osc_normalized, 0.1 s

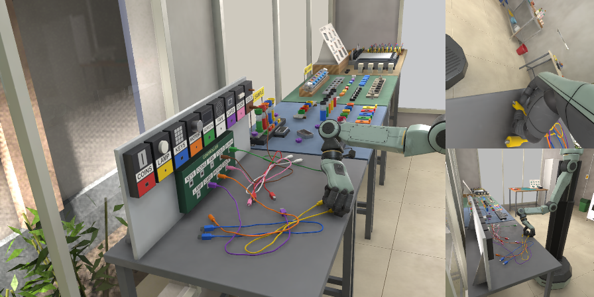R 446 -244 851, 34 -2 -94, 8 100 0, 6, tips 22 38 128, 24 75 130, 8 52 89, -13 48 79. Base. Camera 1082 766 1550, -26 -89 -36, -95 31 -8

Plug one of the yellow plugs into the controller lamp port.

[0.000, 0.000, 0.000, 0.000, 0.000, 0.000, 0.97, 0.000, 0.000, 0.000, 0.000, -0.015, -0.004, 0.000, 0.000, 0.000, 0.000, 0.000, 0.000, 0.000, 0.000, 0.000]
